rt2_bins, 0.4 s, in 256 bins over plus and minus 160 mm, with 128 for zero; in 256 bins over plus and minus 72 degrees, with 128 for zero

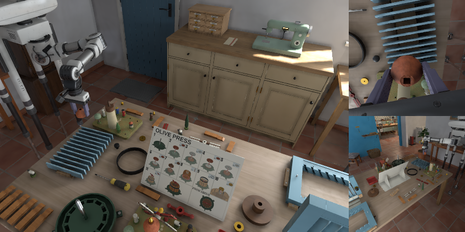R 709 -211 248, 0 -1 -100, -98 -21 1, 55. Base. Camera 1515 -783 972, -34 69 -64, 89 46 2

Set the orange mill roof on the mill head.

0 137 215 128 128 128 131 140 128 128 128
